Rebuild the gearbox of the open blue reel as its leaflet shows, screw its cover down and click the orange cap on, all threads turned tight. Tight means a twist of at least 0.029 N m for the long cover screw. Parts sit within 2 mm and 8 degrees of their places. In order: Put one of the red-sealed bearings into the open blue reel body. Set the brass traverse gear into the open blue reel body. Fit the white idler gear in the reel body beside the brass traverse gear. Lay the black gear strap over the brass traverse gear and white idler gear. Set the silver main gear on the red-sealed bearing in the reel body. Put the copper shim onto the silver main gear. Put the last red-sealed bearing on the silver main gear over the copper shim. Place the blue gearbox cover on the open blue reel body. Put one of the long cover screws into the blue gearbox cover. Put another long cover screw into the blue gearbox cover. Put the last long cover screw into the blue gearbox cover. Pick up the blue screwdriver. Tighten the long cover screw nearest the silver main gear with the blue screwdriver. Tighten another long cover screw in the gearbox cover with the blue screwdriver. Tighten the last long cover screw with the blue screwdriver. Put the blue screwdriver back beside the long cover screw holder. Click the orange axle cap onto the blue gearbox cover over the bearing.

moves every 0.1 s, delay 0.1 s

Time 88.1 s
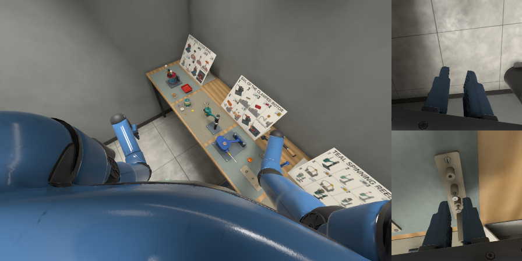C561 R630721318521593469582501558019e578639272 L398701347500600500405500469023e439646278

R500504500
R500501500
hold
R500500500501500500488
hold
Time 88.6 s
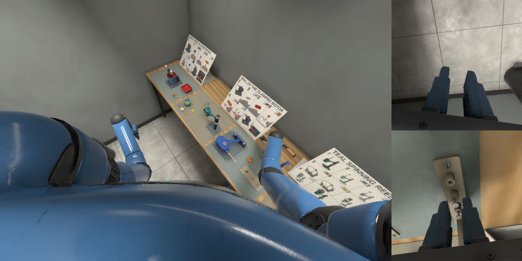C561 R630724317521593469582500558019e579638273 L398701347500600500405500469023e439646278

hold
hold
R500499500500500500497
hold
hold
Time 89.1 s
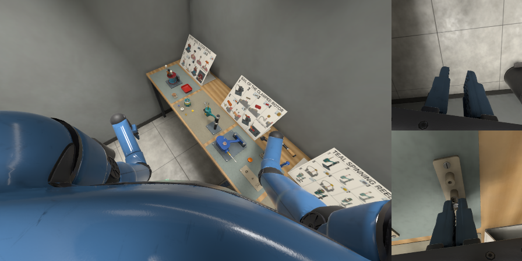C561 R630724317521593470582500558007e578639272 L398701347500600500405500469023e439646278

hold
R500494499
R499488500
R496484500499499500500
R490481502499498500500
R476481506500497500500
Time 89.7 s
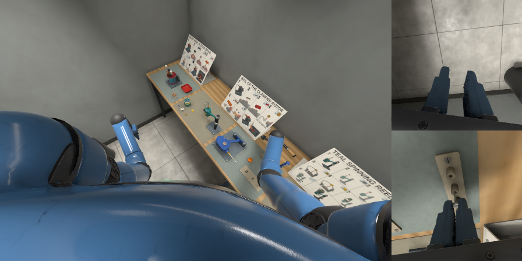C561 R629719318521593470581500558007e577640270 L398701347500600500405500469023e439646278

R461482510500496500500
R453483514500495500500
R451484516500495500500
R451484517500495500500
R453483518500495500500
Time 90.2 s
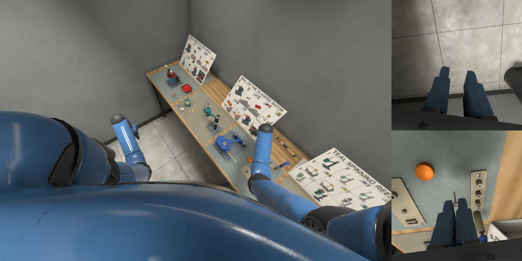C561 R611710323524593472577500564007e567643266 L398701347500600500405500469023e439646278

R454481520499495500500
R454480521499495500500
R454482521500495501500
R453483521500495501500
R451486521500494500500
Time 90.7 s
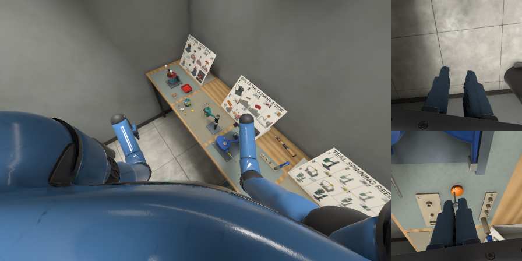C561 R582699335527593474569500572007e559643270 L398701347500600500405500469023e439646278

R450491520500494500500
R450497518500495501500
R450503516500495501500
R452510514500495501500
R458515511500496501500
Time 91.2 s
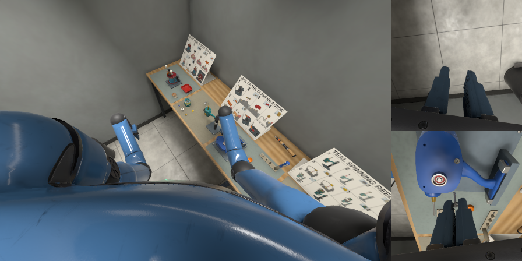C561 R555696345530593477561500579007e549638279 L398701347500600500405500469023e439646278

R472516507501497500500
R487515503501498500500
R496509500
hold
R500500500
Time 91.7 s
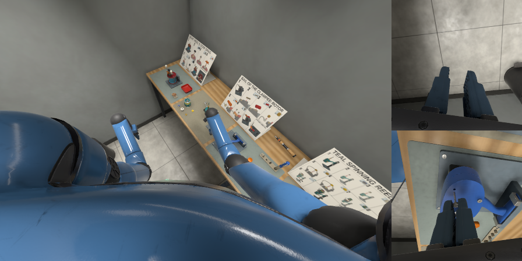C561 R541703348531593479557500582007e543634285 L398701347500600500405500469023e439646278

hold
hold
R500500501
R500501501
R500501501
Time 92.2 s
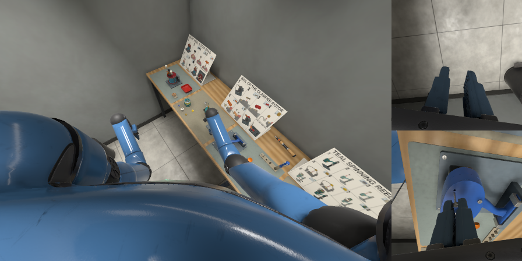C561 R541703348531593479557500582007e543634285 L398701347500600500405500469023e439646278

R500501501
R500503500
R500504499
hold
hold
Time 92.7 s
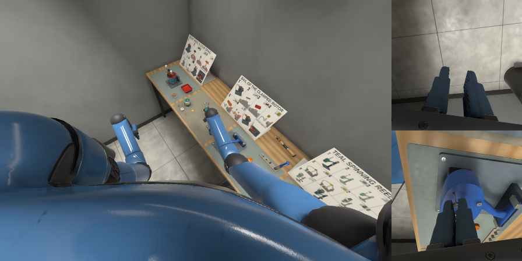C561 R541704349531593479557500582007e543633286 L398701347500600500405500469023e439646278

R500500500
R500497499
hold
hold
R500500500
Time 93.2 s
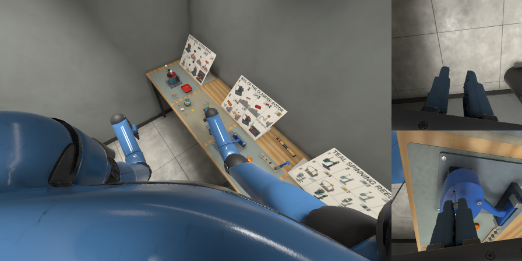C561 R541704349531593479557500582007e543634285 L398701347500600500405500469023e439646278

R500501500
R500503500
R500504500
hold
hold
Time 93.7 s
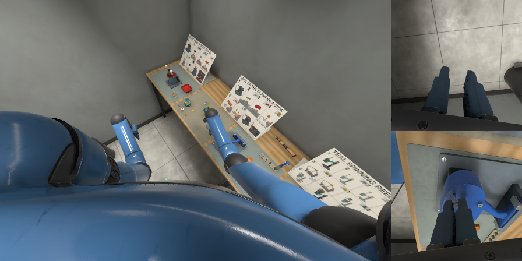C561 R541705349531593479557500582007e543634285 L398701347500600500405500469023e439646278

R500500500
hold
hold
R500503500
R500507500
R500508499
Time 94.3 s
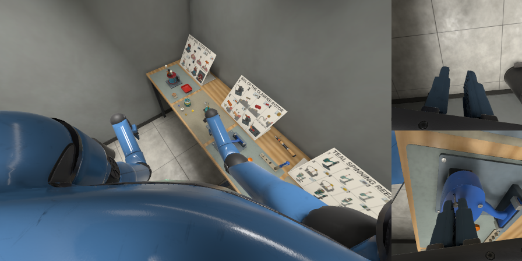C561 R541706349531593479557500582007e543633286 L398701347500600500405500469023e439646278

R500508499500500500507
hold
hold
R500500500
R501499499
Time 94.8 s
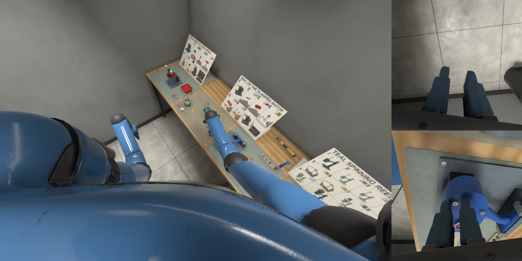C561 R541709349531593479557500582014e543633286 L398701347500600500405500469023e439646278

R503491499
R507483497500501500505
R522482490
R538484483500502500500
R548489479500503500500
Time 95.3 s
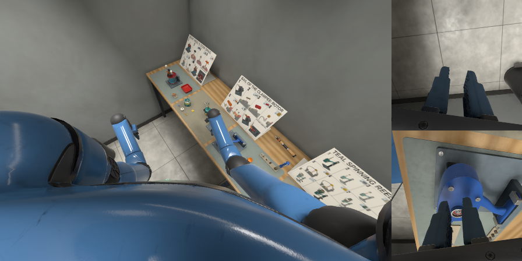C561 R546703347530593479558500582019e546636282 L398701347500600500405500469023e439646278

R551493478499503500500
R552498479499503500500
R552501481500502499500
R551504481500502499500
R551507481500503499500
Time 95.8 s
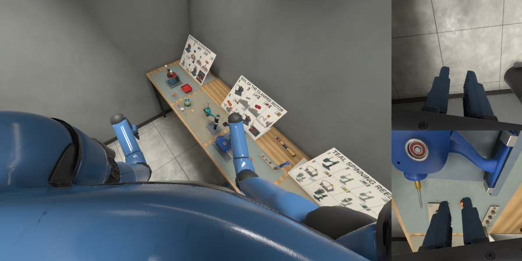C561 R573700336529593477562500579019e556643269 L398701347500600500405500469023e439646278

R551509482500503499500
R551510483500502500500
R551512482499502500500
R550512481500503499500
R549512481500503499500
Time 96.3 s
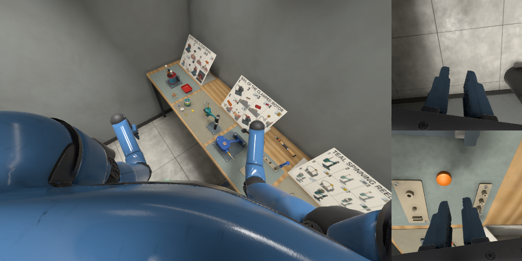C561 R602705325527593476566501575019e564645263 L398701347500600500405500469023e439646278

R549513480500502499500
R547514481500502499500
R543515481500502500500
R532514486500502500500
R519512493
